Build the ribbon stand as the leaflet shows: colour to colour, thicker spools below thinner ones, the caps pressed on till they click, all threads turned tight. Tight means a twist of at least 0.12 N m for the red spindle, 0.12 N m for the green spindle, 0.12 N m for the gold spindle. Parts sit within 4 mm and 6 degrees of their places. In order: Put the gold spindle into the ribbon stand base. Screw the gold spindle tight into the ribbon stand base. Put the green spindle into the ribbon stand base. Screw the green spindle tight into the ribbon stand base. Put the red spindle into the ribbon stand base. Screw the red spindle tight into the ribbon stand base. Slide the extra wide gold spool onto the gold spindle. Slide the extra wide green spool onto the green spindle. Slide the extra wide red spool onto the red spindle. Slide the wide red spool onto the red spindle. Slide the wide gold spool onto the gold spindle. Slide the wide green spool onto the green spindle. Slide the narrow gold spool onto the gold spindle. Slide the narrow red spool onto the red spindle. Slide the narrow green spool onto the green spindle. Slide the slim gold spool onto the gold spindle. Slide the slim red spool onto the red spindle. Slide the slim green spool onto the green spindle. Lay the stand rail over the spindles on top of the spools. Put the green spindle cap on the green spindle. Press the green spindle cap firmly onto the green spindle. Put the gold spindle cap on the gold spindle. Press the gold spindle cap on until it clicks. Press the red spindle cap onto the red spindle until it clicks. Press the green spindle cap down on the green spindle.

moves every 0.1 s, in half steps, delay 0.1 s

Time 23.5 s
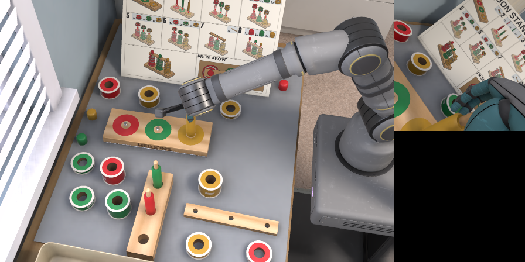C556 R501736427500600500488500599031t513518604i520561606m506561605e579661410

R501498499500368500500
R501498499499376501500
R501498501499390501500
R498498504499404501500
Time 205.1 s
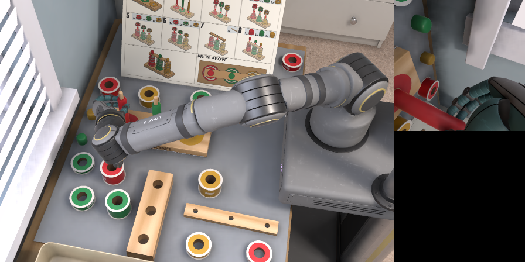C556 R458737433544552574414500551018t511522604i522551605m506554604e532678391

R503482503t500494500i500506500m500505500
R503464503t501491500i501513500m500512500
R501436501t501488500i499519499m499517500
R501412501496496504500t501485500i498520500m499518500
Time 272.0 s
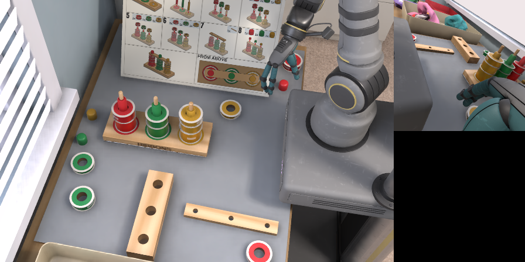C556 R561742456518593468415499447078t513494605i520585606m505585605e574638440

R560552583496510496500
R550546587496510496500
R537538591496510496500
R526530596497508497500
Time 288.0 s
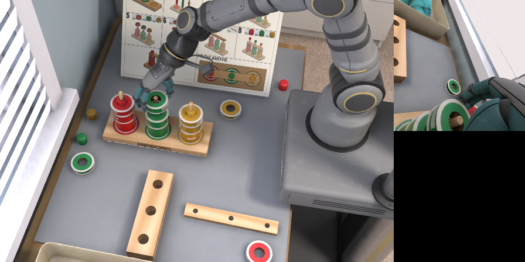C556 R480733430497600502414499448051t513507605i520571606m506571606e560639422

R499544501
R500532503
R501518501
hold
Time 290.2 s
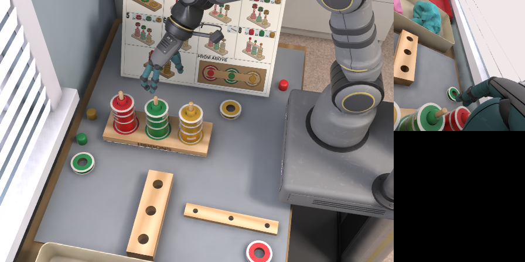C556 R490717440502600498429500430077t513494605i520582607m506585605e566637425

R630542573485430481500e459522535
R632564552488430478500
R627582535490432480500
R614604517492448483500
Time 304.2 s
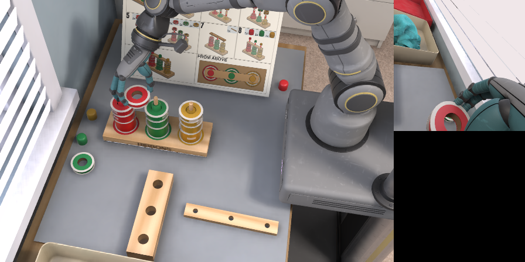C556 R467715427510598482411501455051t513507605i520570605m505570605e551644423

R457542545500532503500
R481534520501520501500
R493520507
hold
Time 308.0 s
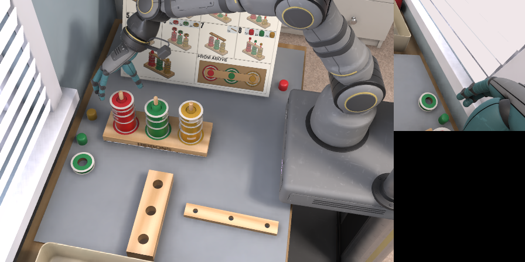C556 R461719425505599488408499461078t512494605i520584605m505584605e551644419

R480592402521462511500
R459606420519462512500
R440612438521462514500
R424612459519462515500
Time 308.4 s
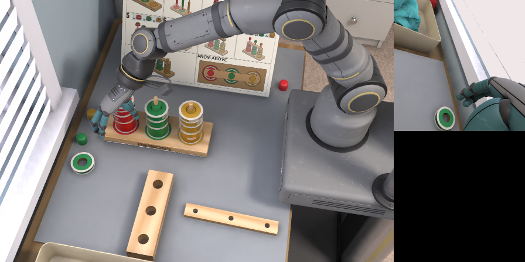C556 R459732410500600499417500444078t512494605i520584605m505584605e546647416

R413606477518462516500
R411594495515466516500
R415578508512470516500
R429560514509476513500
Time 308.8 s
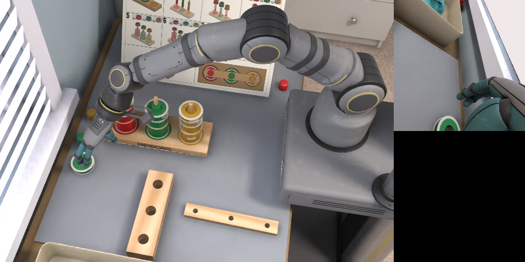C556 R445749405492599509431501428078t512494605i520584605m505584605e533663416

R444542516507482510500
R467524511504488507500
hold
hold
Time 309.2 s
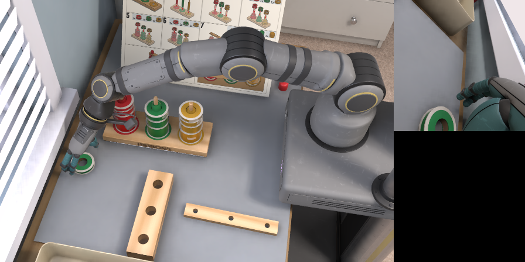C556 R435758407484598512441501420078t512494605i520584605m505584605e526678418

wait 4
R500498503
hold
hold
R499498501
hold
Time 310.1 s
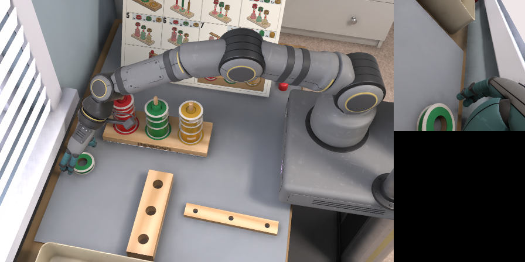C556 R434758407484598512441500419078t512494605i520584605m505584605e526678418

hold
hold
R501512501t500502500i500497500m500497500
R501526501501500501500t500508500i500491500m500491500
R501534501t500511500i500488500m500488500
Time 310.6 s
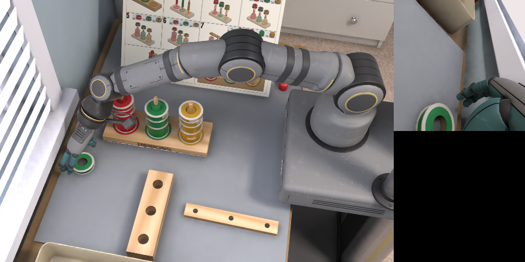C556 R434759407484598512441500419075t513495605i520583605m505583605e525679418

R501532501t500510500i500489500m500488500
R501524501t500510500i500489500m500488500
R501514501t500511500i500495500m500495500
R501510501t500501500i499500500m501500500
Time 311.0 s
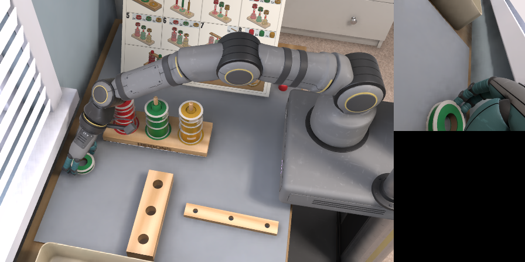C556 R434763407483598513441500419054t513505605i520571605m505571605e525681419

Rt501507500i499498500m500498500
Rt501512500i499495500m500495499
Rt501514499i500493500m500493499
Rt501514499i500493500m500493499
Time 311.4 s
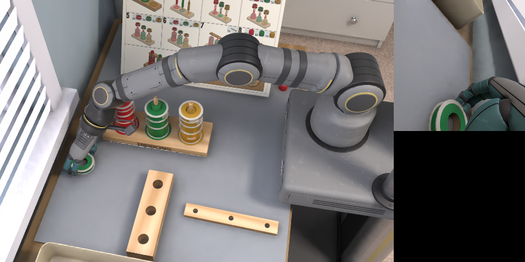C556 R434764407483598513441500419052t513506605i520571605m505570605e525682419

Rm500493499
Ri500493499
R501500501
R508490500e505484493
R520476501e510464493
R545468499500502500500e524430497
R574464497500504500500e539404504
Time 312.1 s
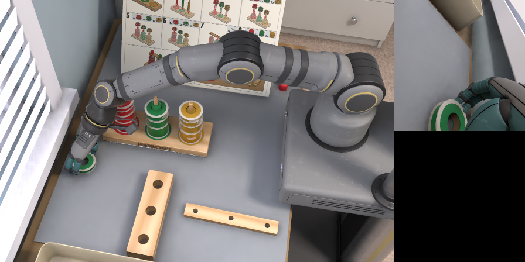C556 R436762407483598513441500419052t513506605i520570605m505570605e525679418

R599458490e555388507
R615448484499504499500e569382507
R626432477499506499500e585382504
R628418477499506499500
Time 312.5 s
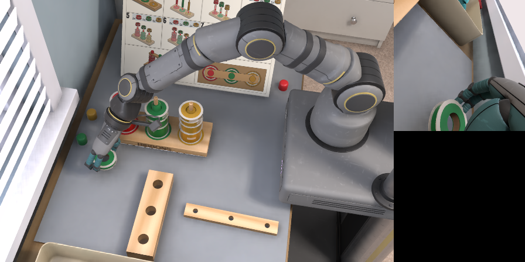C556 R451755406483598513439499421052t513506605i520570605m505570605e533663419

R625402483500506497500
R615390495500506497500
R601380516500506497500
R585376539499506499500
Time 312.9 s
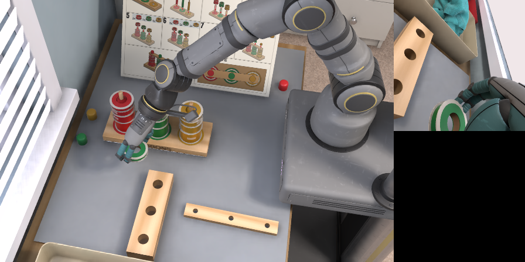C556 R471739403483598514436500423052t513506605i520570605m505570605e551644419

R562380571499506499500
R540392599500508497500
R518426620
R501464625500506497500
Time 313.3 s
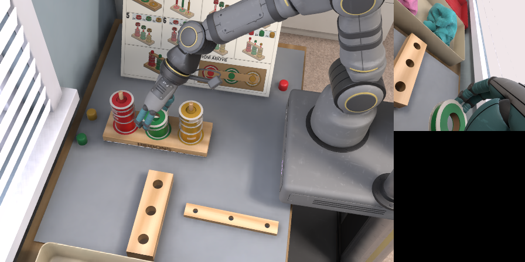C556 R482719417484598514433499426052t513506605i520570605m505570605e572634421

R493504599500506497500
R492530565
R495530529
R498518513
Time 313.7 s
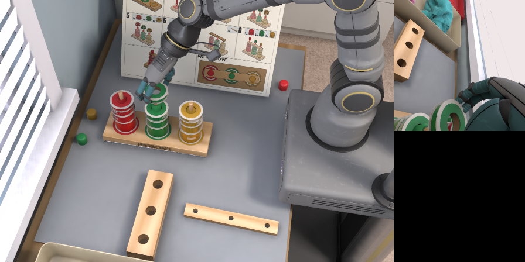C556 R481721430485598514431500428052t513506605i520570605m505570605e568636423

hold
hold
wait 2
R499512499503500503500
R499524499504500504500
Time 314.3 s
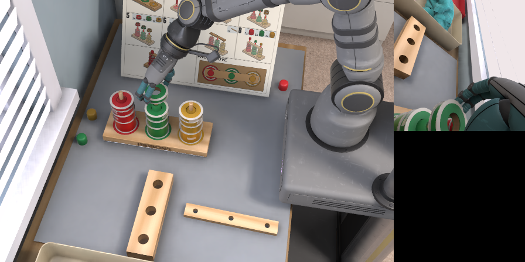C556 R481722430485598514431500428052t513506605i520570605m505570605e568636423

R499538499
R499544501
R499548501
R499550501
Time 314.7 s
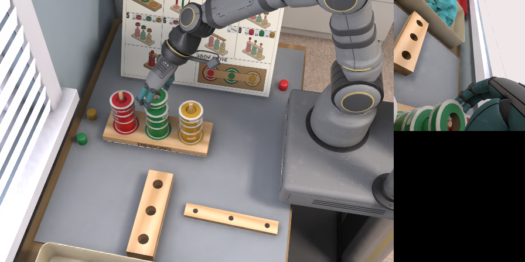C556 R480728430483597516431500428052t513506605i520570605m505570605e564637424

R500540500
R500528500
R500514500
hold
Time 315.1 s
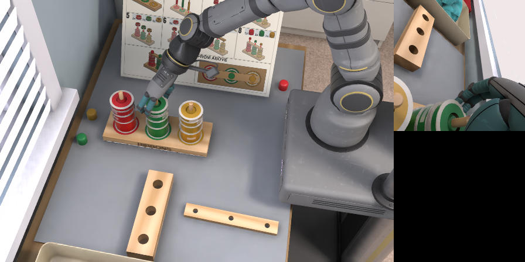C556 R480734430483597516431500428052t513506605i520570605m505570605e561638425

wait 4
R501502501
hold
hold
R499502501
hold
hold
hold
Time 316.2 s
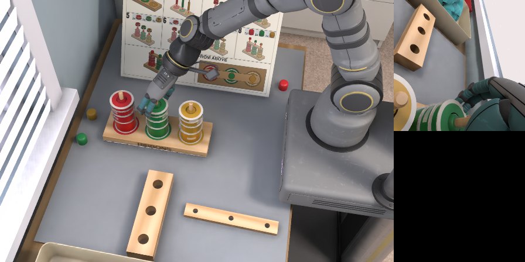C556 R480735430483597516431500428054t513505605i520571605m505571605e561638425

Rt501507500i499497500m500496500
Rt500501500i500500501m500499500
Rt500499500i500501500m500501500
Rt500498500i500501500m500502500
Rt500498500i500502500m500502500
R501496501t500497500i500503500m500503500
R500482500t500494500i500508500m500507500
R500462500t500496500
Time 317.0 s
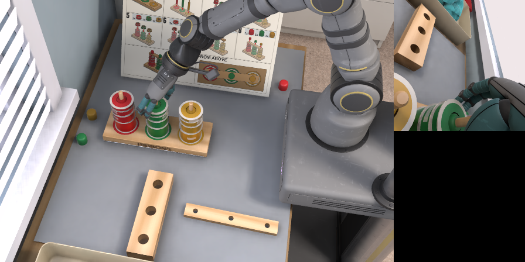C556 R480734430483597516431500428061t513502605i520575605m505575605e562638425

R499436501t500497500i500505500m500505500
R502418496
R510428464496492496500
R523454427492484491500
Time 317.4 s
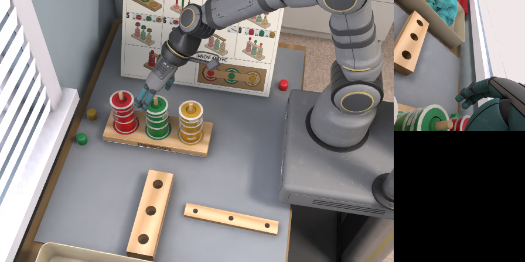C556 R481723429483597516431500427069t512499605i520580605m505579605e568636423

R535494397488478487500
R546526382487474482500
R555546379487474482500
R563556382487472480500
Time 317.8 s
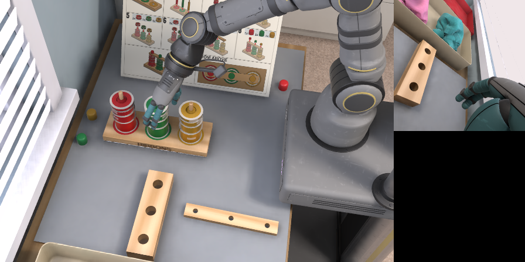C556 R488725410490599507442500419069t512499605i520580605m505580605e570635421

R570562387488472481500
R575564393488472481500
R579568397488474481500
R585570403490474480500
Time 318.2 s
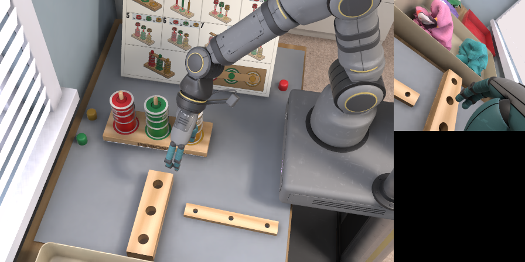C556 R501735392500600500455500411069t512499605i520580605m505580605e567636418

R590572409490472480500
R591576416491472478500e457518477
R591576427492474480500
R582574438494476481500
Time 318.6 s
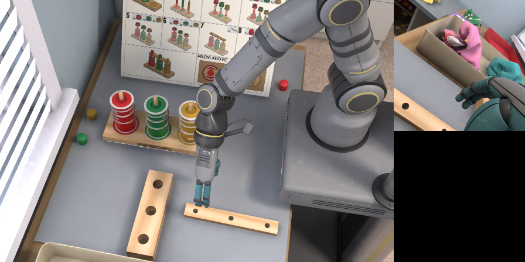C556 R516748377512599496470500405069t512499605i520580605m505580605e561639415

R564566457495482486500
R542556475496486490500
R522536488497492494500
hold
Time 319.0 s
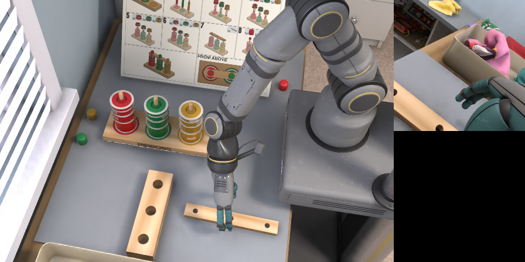C556 R525758371520598496479500402069t512499605i520580605m505580605e553643413

hold
hold
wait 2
R499512501t500502500i500497500m500497500
R499526501t500508500i500491500m500492500
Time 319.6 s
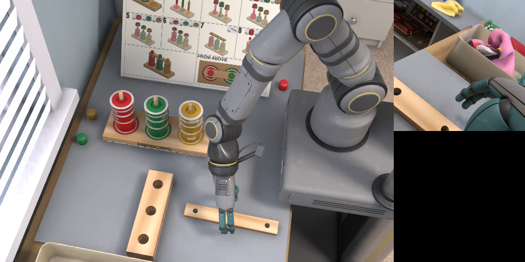C556 R525758371520598496479500402069t512499605i520580605m505580605e552644413

R499534501t500512500i500488500m500488500
R500532503t500511500i500488500m500488500
R500522503t500511500i500488500m500488500
R500514503t500510500i500488500m500488500
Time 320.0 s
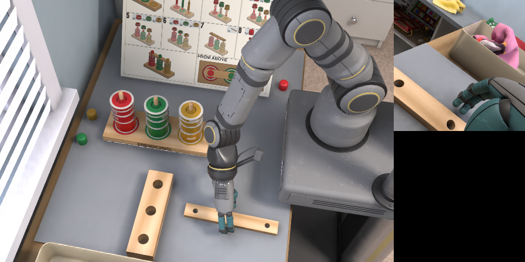C556 R525764371520598496479500402042t513511605i520566605m505566605e547647413

Rt500510500i500489500m500490500
R500504503501500499500t500509500i500494500m500495500
R500504503t500498500i499500500m500494500
Rt500503499i499496499m500497499
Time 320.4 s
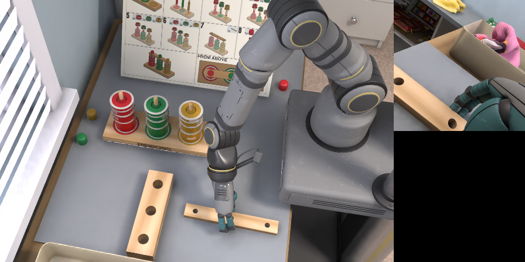C556 R525764371520598495479500402030t512517605i521559606m506561606e547648413

Rt501511497i499492498m499494498
Rt502519495i499489497m499491497
Rt502519495i499489497
Rt502519495i498488497m500491498
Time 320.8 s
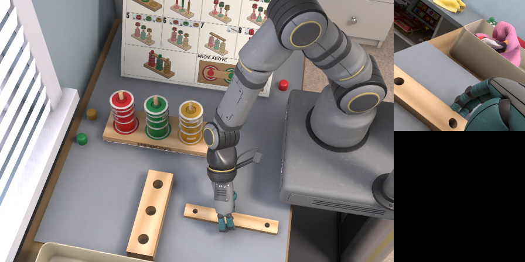C556 R525764371520598496479500402027t513519604i521558605m505559605e547648413

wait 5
R501498504
R501484504
R497464506
R481438512t501516496i499490497m499494498
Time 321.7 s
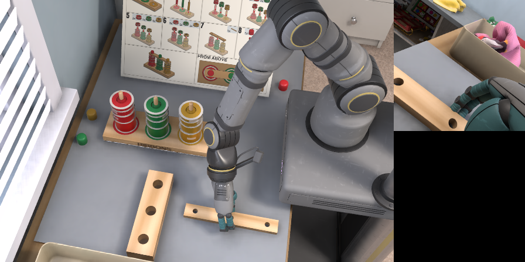C556 R525763371521598496479500402027t512518604i520558606m506558605e548646413

R464420523t501513497i499491498m499495499
R440410541500498500500
R423408558t502515496m500494498
R409410576t502517496i499489497m500493497
